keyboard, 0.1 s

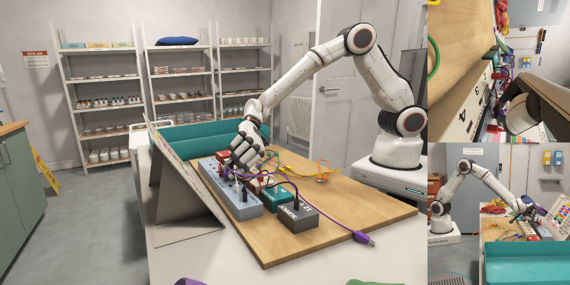R 30 309 677, -71 62 -33, 34 -12 -93, 0, tips 6 57 173, 24 76 177, 10 64 89, -14 61 80, -31 59 72. Base. Camera 388, -2 29 96, 100 6 0

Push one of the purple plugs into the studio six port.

-
